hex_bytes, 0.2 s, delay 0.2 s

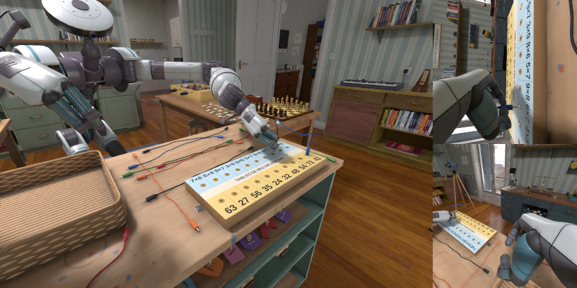R -260 129 379, 28 88 39, 81 0 -58, 11, tips 24 36 133, 26 81 135, 8 54 93. L 214 298 647, 76 64 -3, -3 8 100, 0, tips 24 -44 133, 27 -70 135, 9 -56 78. Camera 372, -1 41 91, 100 2 0

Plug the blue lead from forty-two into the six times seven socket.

8007FF800800800800E89800800800800800800800800800800801800800800800FFF800800800800800800800800800
